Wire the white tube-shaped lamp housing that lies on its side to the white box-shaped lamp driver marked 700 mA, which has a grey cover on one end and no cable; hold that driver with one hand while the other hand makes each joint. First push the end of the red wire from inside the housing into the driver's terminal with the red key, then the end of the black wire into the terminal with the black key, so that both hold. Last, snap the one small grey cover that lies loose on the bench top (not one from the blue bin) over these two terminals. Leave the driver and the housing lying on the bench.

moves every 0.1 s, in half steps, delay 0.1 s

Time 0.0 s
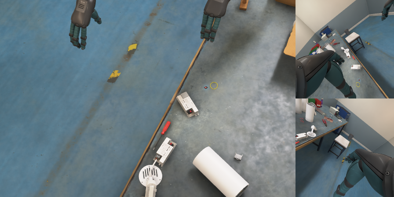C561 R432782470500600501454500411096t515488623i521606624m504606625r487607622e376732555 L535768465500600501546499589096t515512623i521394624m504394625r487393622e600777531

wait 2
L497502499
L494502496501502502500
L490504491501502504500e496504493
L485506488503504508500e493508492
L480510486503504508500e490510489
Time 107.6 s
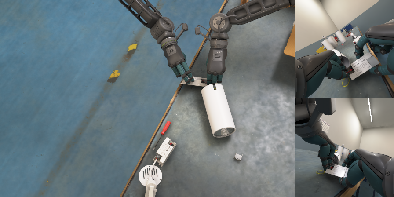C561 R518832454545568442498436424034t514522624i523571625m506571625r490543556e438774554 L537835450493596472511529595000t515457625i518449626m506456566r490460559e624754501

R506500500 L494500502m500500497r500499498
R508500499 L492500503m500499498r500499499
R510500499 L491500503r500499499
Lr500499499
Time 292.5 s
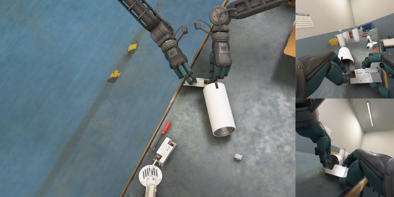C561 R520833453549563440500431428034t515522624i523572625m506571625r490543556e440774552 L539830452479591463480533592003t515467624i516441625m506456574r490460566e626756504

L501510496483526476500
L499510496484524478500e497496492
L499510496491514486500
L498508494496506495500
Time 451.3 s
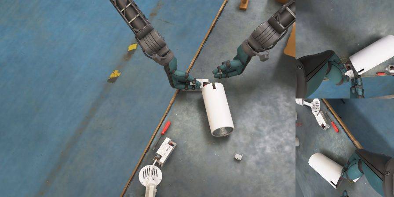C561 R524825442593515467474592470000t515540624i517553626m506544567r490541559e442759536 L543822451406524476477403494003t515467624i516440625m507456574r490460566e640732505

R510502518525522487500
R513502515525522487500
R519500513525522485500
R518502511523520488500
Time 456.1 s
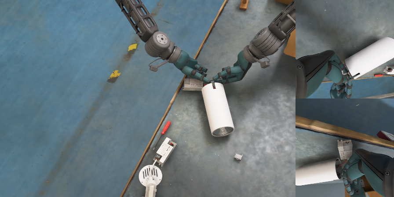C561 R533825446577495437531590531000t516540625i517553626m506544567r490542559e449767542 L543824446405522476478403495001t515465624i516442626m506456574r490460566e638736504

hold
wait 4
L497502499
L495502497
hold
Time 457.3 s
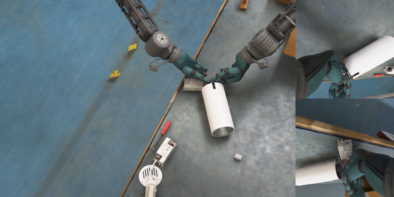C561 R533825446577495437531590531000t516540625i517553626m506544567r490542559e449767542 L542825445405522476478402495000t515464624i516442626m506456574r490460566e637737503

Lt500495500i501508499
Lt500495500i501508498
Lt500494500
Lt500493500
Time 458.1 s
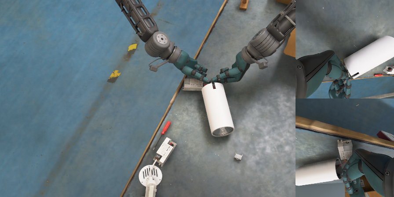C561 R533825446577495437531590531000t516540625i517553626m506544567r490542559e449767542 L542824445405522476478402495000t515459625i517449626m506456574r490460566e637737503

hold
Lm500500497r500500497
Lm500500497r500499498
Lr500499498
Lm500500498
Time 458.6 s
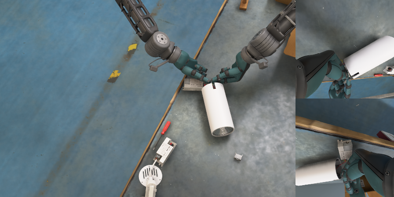C561 R533825446577495437531590531000t516540625i517553626m506544567r490542559e449767542 L542825445405522476478402495000t515459625i517449625m506456569r490459561e637737503

Lt501492498
L501500502
L500500506
L498502507
hold
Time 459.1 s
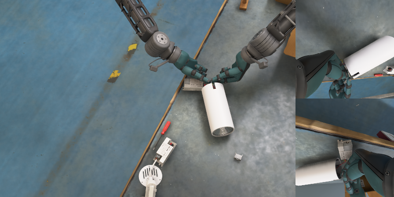C561 R533825446577495437531590531000t516540625i517553626m506544567r490542559e449767542 L542824446405522476478402495000t515458625i517448626m507456568r490459561e637736504

hold
hold
R502500499
hold
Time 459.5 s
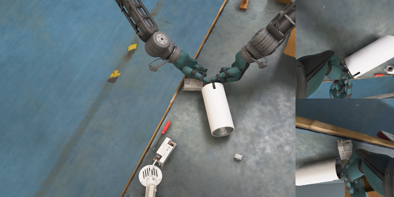C561 R533825446577495437531590531000t516540625i517553626m506544567r490542559e449767542 L541825446405522476478402495000t515458625i517448626m507456568r490459561e637737504

hold
hold
hold
Rt501504499i500497499
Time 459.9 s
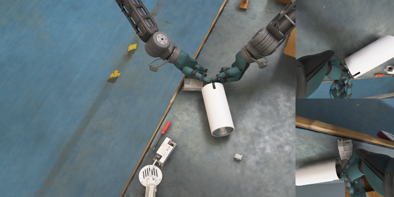C561 R533825446577495437531590531000t516540625i517553626m506544567r490542559e449767542 L541825446405522476478402495000t515458625i517448626m507456568r490459561e637737504

Rt499500500i500499500
Rt500498500i500502500
Rt500496500i500504500
Rt500494499i499507499m500500502r500499502
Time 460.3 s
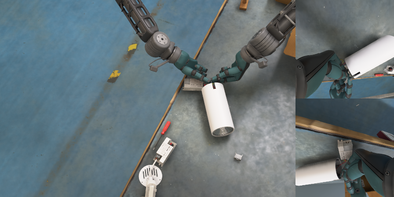C561 R533825446577495437531590531000t515539625i517554626m506544567r490542559e449767542 L542825446405522476478402495000t515458625i517448626m507456568r490459561e637737504

Rt500494500m500500504r500499504
Rt500498500i499503500m500500502r500499505
Rm500500502r500499504
Ri500499500m500500502r500500503
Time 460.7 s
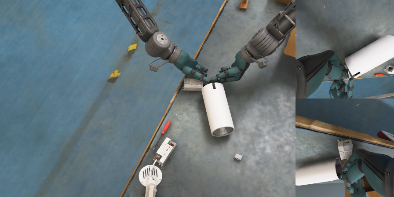C561 R533825446577495437531590531003t515534624i516560626m506544570r490541563e449767542 L541825446405522476478402495000t515458625i516448626m507456568r490459561e637737504

Rr500500502
Rm500500502
Rm500500502
Rm500500502
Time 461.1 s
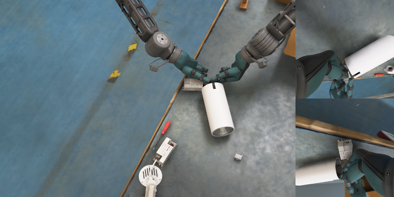C561 R533825446577495437531590531002t515534625i516559625m507544572r490540566e449767542 L541825446405522476478402495000t515458625i516448626m507456568r490459561e637737504

hold
R496500501
R491498505
R484498510e475496500
R479498511e467496503
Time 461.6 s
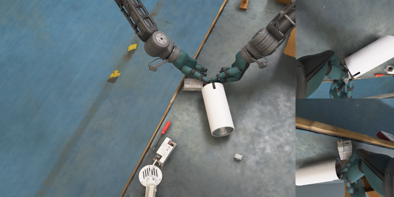C561 R532825447577495437531590531002t515534625i516559625m507544574r490540566e448768542 L541825446405522476478402495000t515458625i516448626m507456568r490459561e637737504

R472498511e465498508
R473498513e468502513
R482498510e480502509
Re493502504
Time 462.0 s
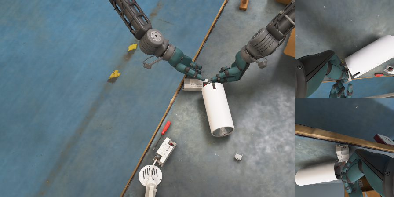C561 R527824449577496437531590531002t515534625i516559625m507544574r490540566e441767544 L541825446405522476478402495000t515458625i516448626m507456568r490459561e637737504

hold
hold
hold
hold
R496498501494494506500
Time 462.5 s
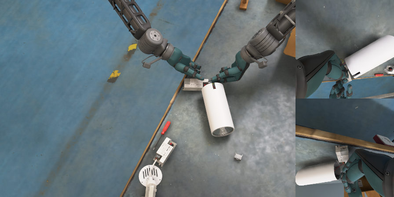C561 R527824449577495437531590531002t515534625i516559625m507544574r490540566e441767544 L541825446405522476478402495000t515458625i516448626m507456568r490459561e637737504

R494498500487490511500
R491496499480484517500
R489496499475482521500
R489494499474480522500
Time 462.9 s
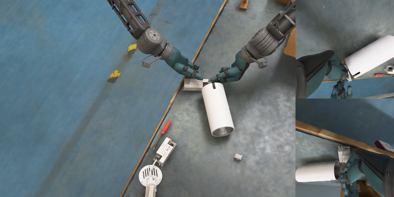C561 R526824450584497445518596522002t515534625i516559625m507544574r490540566e439766543 L541825446405522476478402495000t515458625i516448626m507456568r490459561e637737504

R490496501474480522500
R492494501474478522500
R492494501472478522500
R489494499472478522500
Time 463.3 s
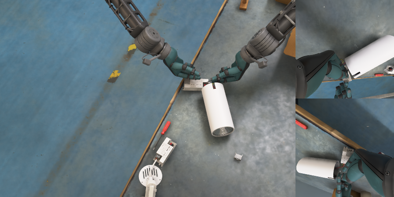C561 R524823450591501458501600505002t515534625i516559625m507544574r490540566e437763541 L541825446405522476478402495000t515458625i516448626m507456568r490459561e637737504

R489494499474480522500
R490494501474480522500
R492494501474480522500
R492494501474480522500
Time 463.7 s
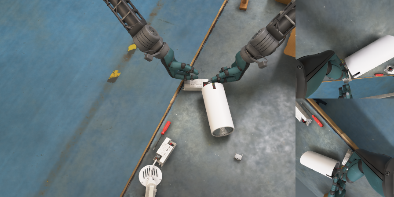C561 R522822451595508470488599488002t515534625i516559625m507544574r490540566e435761540 L541825446405522476478402495000t515458625i516448626m507456568r490459561e637737504

R492494501474478522500e488480489
R493496498472478522500e488480489
R493498498472480522500
R495500497473480520500
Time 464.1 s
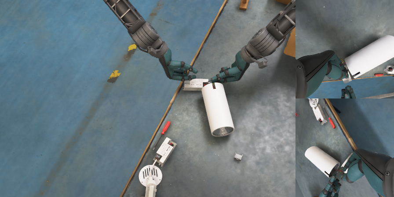C561 R521821451597519483476590464002t515534625i516559625m507544574r490540566e432757538 L541825446405522476478402495000t515458625i516448626m507456568r490459561e637737504

R497502497474480522500
R496502495474480522500
R499500496474480522500
R497502499474480522500
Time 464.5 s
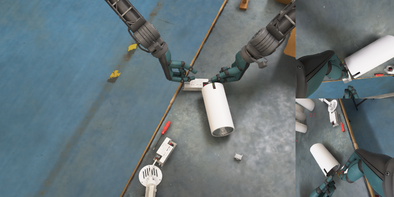C561 R520822451595531492470577445002t515534625i516559625m507544574r490540566e431755537 L541825446405522476478402495000t515458625i516448626m507456568r490459561e637737504

R497502499472478522500 L501500502
R497502497472478522500e499482490
R499502496474480522500
R499500496474480522500
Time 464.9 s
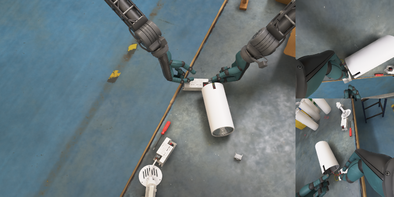C561 R519823451590543498469562428002t515534625i516559625m507544574r490540566e431753535 L542825446405522476478402495000t515458625i516448626m507456568r490459561e637736504

R499502498474480522500
R499502498474480522500
R499502498474480522500
R497502499474478522500
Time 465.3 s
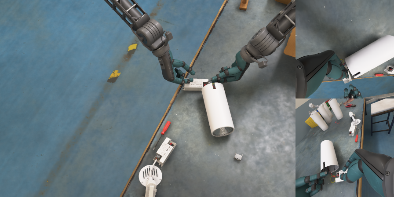C561 R518824450583556501472543414002t515534625i516559625m507544574r490540566e431751534 L542825446405522476478402495000t515458625i516448626m507456568r490459561e637736504

R497502499471478520500
R497502499471480520500
R500502500474480522500
R500502500474480522500e499498498
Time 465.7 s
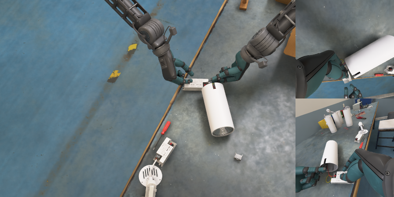C561 R518825450572570500482519404002t515534625i516559625m507544574r490540566e431751534 L542825447405522476478402495000t515458625i516448626m507456568r490459561e637736504

R499502498474480522500
R497502499479484518500
R500502500485488511500
hold
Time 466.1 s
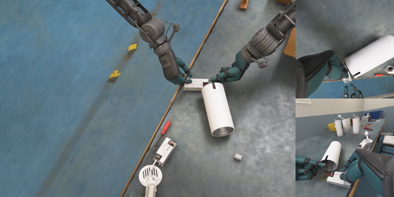C561 R517825449563578497492502400002t515534625i516559625m507544574r490540566e431751534 L542825447405522476478402495000t515458625i516448626m507456568r490459561e637736504

R500500500
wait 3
Rt499499500i500502501m500500501
Rt499489502i500514503m499501512
Rt499473502i501528502m498513534
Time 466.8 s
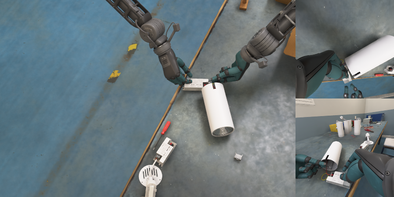C561 R517825449562578497493502400003t515534625i516560626m507544574r490540566e430751534 L542825446405522476478402495000t515458625i516448626m507456568r490459561e637736504

Rt500460499i505538499m498541547
Rt501463497i505534496m500555539
Ri506521496m502550518
Ri504508498m502528503
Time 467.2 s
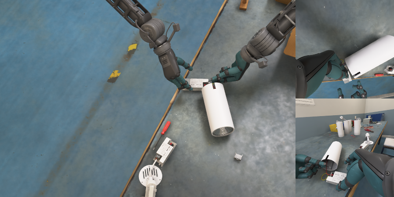C561 R517825449562578497493502400074t515498625i519597627m504577622r490540566e430751534 L542825446405522476478402495000t515458625i516448626m507456568r490459561e637736504

Rt500497499m501512499
hold
Ri501501500
hold
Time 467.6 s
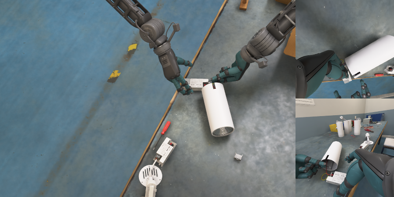C561 R517825449562578497493502400096t515488623i524605625m506606625r490540566e430751534 L542825446405522476478402495000t515458625i516448626m507456568r490459561e637736504

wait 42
R508506504500494500500t500517501i500488500m500488500
R512512504500488500500
R509518501498490501500t500515501i500488500m500488500
R502522499t500510500i500489500m500488500
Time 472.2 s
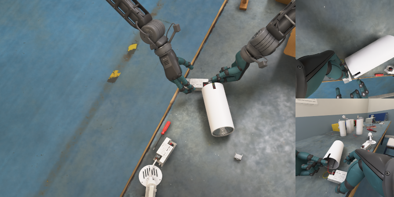C561 R519827450562578500498501400075t515504624i524592625m506595625r490540566e432749532 L542825446405522476478402495000t515458625i516448626m507456568r490459561e637736504

R499526503i500494500m500489500
R501526502i500495500m500495500
R500526500t500501500i500500499
R500522500t500505500i500497500m500499500r500500499
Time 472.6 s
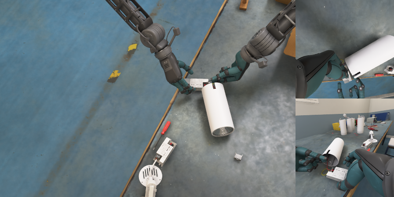C561 R519833450562578500499501400061t515510624i524585625m506586625r490540566e435752533 L542825446405522476478402495000t515458625i516448626m507456568r490459561e637736504

R499518498t500499500i500499500m500499500r500499500
R500512500t500504500i500497501m500497500r500500499
R500506500t500498500i500499500r500500501
hold
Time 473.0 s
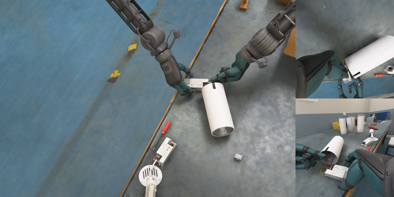C561 R519835450562578500499501400056t515512624i524583626m506584625r490540565e437753533 L542825446405522476478402495000t515458625i516448626m507456568r490459561e637736504

hold
Ri500501500
hold
Rt500512500i500488500m500488500
hold
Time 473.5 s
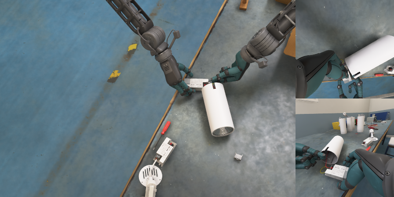C561 R518835450562578500498501400058t515510624i524583625m506583625r490540566e437753533 L542825446405522476478402495000t515458625i516448626m507456568r490459561e637736504

Rt500511500i500488500m500488500
Rt500503500m500495500
Rt500506499m500497499r500500499
Rt502525493i499489497m500489496r500500497
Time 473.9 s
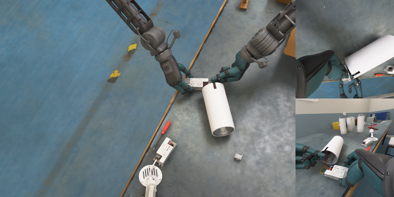C561 R518835450562578500498501400037t515519625i524572626m506572626r490540566e436753533 L542825446405522476478402495000t515458625i516448626m507456568r490459561e637736504

Rt504541484i498481494m499481492
Rt505544481i497477493m499479491r500500497
Rt505544481i497475492m499476490r500500497
Rt505542482i497476492m499477491r500500497
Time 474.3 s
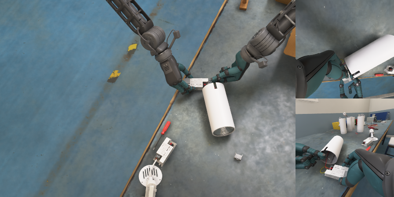C561 R518835450562578500498501400033t515523624i524571625m506571625r490540562e437753533 L542825446405522476478402495000t515458625i516448626m507456568r490459561e637736504

Rt504539484i498477493m499479491r500500497
Rt504534488i498481495m499482494r500500497
Rt503529491i498484496m500485495
Rt502525493i498486497m500486496r500501497
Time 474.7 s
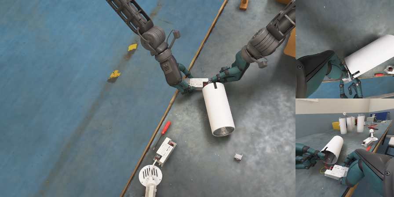C561 R518835450562578500498501400034t515522624i524571625m506571625r490540559e437753533 L542825446405522476478402495000t515458625i516448626m507456568r490459561e637736504

Rt502522494i498487497m500488496
Rt502524493i498486496m500487495
R500496500t504536487i498480494m499481493r499501499 L500498500
R500492500t505541483i498478493m499479491 L500498500499500498500
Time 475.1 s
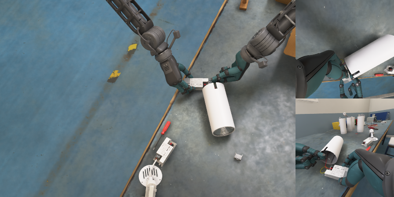C561 R519835450562578500498501400034t515522624i524571625m506571625r490542557e436753533 L542825446405522476478402495000t515458625i516448626m507456568r490459561e637736504

R498490501494500494500t505544480i497476492m499477490r500502499 L503496501499500496500
R496490501485500488500t505545480 L503496501497502497500
R495492504477502482500 L505496503497502497500
R495492504471504478500t505544481 L503498503497502497500
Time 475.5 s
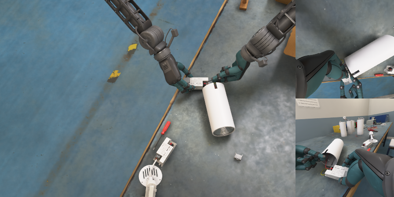C561 R518833450567574493498492400033t515522624i523571625m506571625r490543556e434760539 L542824447406524477476403496000t515458625i516448626m507456568r490459561e638735504

R494496502469504477500t505542482i498477492m500478491 L504496501497500497500
R494498502469504477500t504540484i498478493m500480492 L503496501497500497500
R496500499469504477500t504537486i499480494m500481493 L503496501497502497500
R496502501471504478500t503535487i499481494m499482493 L503496501499502496500
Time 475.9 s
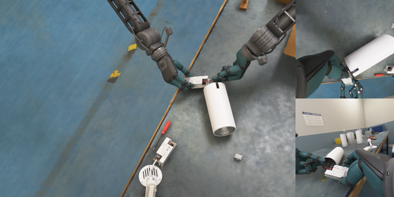C561 R518832450577559477493472404034t515522624i523571625m507571625r490544556e439774553 L543823447406525477474403499000t515458625i516448626m507456568r490459561e638734504

R498504501475502481500t503533488i498482495m499483494 L503498501499500496500
R500502500480502484500 L502498499
R499502498486502490500
Rt504535487i498481494m499482493
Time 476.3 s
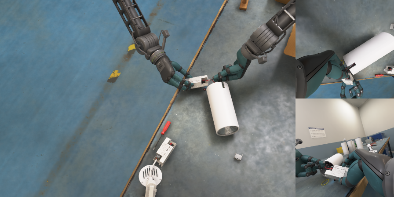C561 R518832450583546468488459409034t515522624i523571625m506571625r490544556e446778556 L543823447406527477473404499000t515458625i516448626m507456568r490459561e638734504

Rt504537486i498480494m499481493
Rt504538485m500481492
hold
L501500502
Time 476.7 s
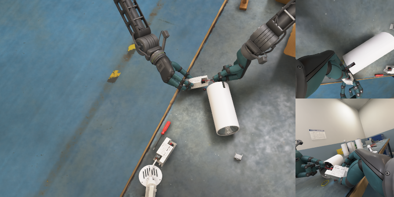C561 R518832449583546468488459410034t515522624i523571625m506571625r490544556e446778556 L543823447406527477473404499000t515458625i516448626m507456568r490459561e638734504

hold
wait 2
L497504499
L496506499
L493506498
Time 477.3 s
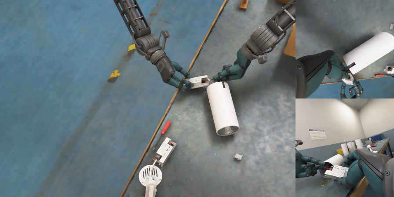C561 R518832449583546468488459410034t515522624i523571625m507571625r490544556e446778556 L543823447406527477473404499000t515458625i516448626m507456568r490459561e638734503

L493506498
hold
L494504500
hold
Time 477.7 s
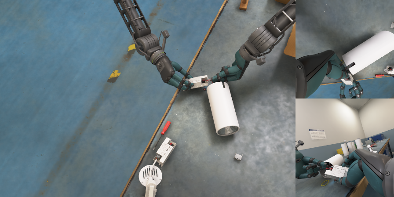C561 R518832449583546468488459410034t515522624i523571625m507571625r490544556e446778556 L542824447406527477473404499000t515458625i516448626m507456568r490459561e637735503

hold
hold
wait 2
L498500501
L496502499
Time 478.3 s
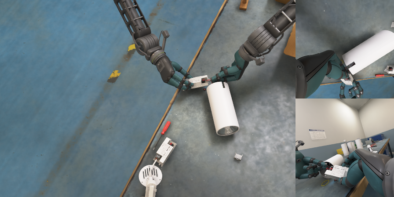C561 R518832449583546468488459410034t515522624i523571625m507571625r490544556e446778556 L541824447406527477473404499000t515458625i516448626m507456568r490459561e637736503

L494502500
L494502500
hold
hold
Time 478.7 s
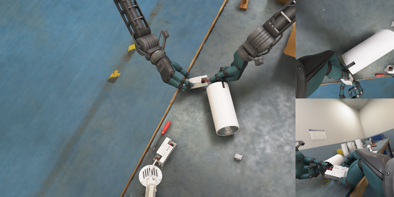C561 R518832449583546468488459410034t515522624i523571625m507571625r490544556e446778556 L540825447406527477473404499000t515458625i516448626m507456568r490459561e637737503

L498500501
hold
hold
Rt505538486
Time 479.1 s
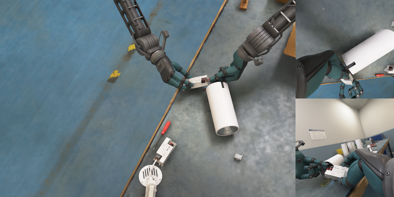C561 R518832449583546468488459410034t515522624i523571625m507571625r490544556e446778556 L540825447406527477473404499000t515458625i516448626m507456568r490459561e637737503

hold
hold
hold
hold
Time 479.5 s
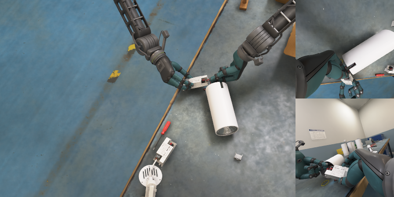C561 R518832449583546468488459410034t515522624i523571625m507571625r490544556e446778556 L540825447406527477473404499000t515458625i516448626m507456568r490459561e637737503

L503500501
L506500500
hold
L504502499
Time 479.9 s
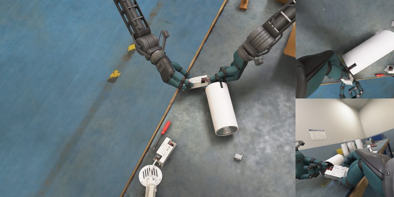C561 R518832450583546468488459410034t515522624i523571625m507571625r490544556e446778556 L541825447406527477473404499000t515458625i516448626m507456568r490459561e637736503

hold
L500502500
L497502499
L496502499
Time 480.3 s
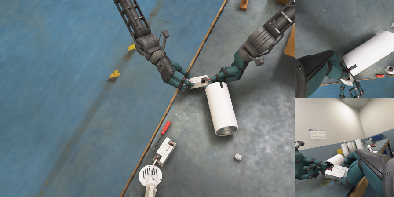C561 R518832449583546468488459410034t515522624i523571625m507571625r490544556e446778556 L541825447406527477473404499000t515458625i516448626m507456568r490459561e637736503

L494502500
hold
L497500499
hold
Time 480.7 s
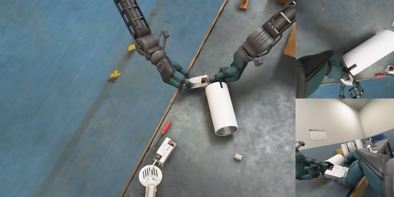C561 R518832449583546468488459410034t515522624i523571625m507571625r490544556e446778556 L540825447406527477473404499000t515458625i516448626m507456568r490459561e637737503

hold
hold
hold
L501500502
L503498501
